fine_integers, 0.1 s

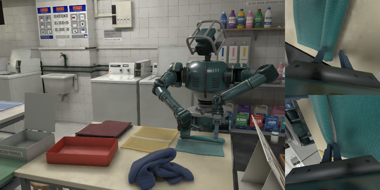R 441 -67 851, -65 1 -76, 76 0 -65, 7. L 400 89 849, 40 0 -92, -92 -1 -40, 44. Base. Camera 1801 116 1397, -93 -31 -22, -31 95 -2
44112,-6723,85132,-18191,-18047,6544,701,39988,8907,84916,-20086,19824,-4122,4422,0,0,0

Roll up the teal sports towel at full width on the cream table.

44109,-6738,85125,-18178,-18036,6556,406,40264,8930,84351,-20254,20002,-3782,2921,-18,-2,1
